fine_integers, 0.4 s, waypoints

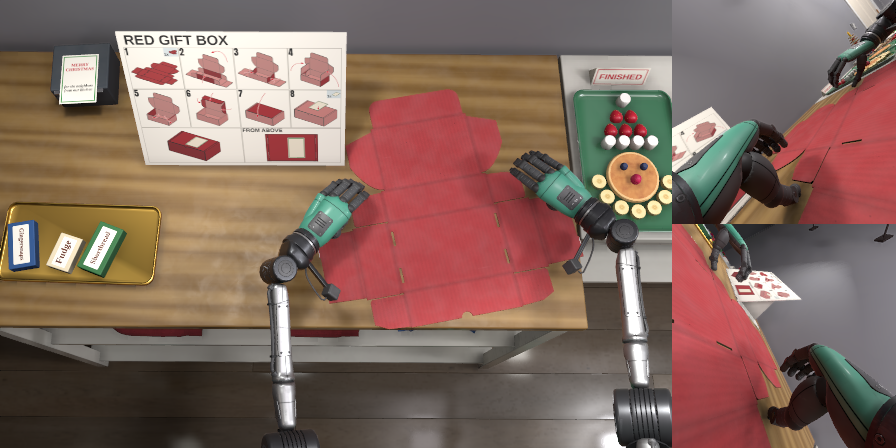R 766 -198 895, 65 27 -71, 36 72 60, 55, tips 13 12 125, 21 82 125, 4 83 125, -12 83 122, -28 85 109. L 714 162 897, 49 -42 -77, -57 51 -64, 57, tips 14 -11 124, 21 -83 125, 4 -83 125, -12 -83 122, -27 -85 109. Base. Camera 268 220 2164, 31 -2 -95, -4 -100 0
76631,-19806,89462,7600,23441,6590,5473,1339,1243,12474,2098,8177,12549,407,8255,12513,-1239,8321,12169,-2761,8478,10902,71443,16233,89686,-11041,24722,-8910,5697,1360,-1066,12411,2091,-8254,12529,414,-8270,12528,-1235,-8300,12164,-2722,-8519,10895,0,0,0

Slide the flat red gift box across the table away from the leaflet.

73415,-19141,88937,7947,23796,6980,5844,1611,818,12453,2093,8176,12544,408,8236,12510,-1243,8251,12168,-2755,8462,10905,69329,15454,89269,-10758,25028,-8939,6771,1605,-5,12395,2087,-8261,12526,411,-8265,12533,-1240,-8332,12162,-2734,-8561,10917,-1,10,0
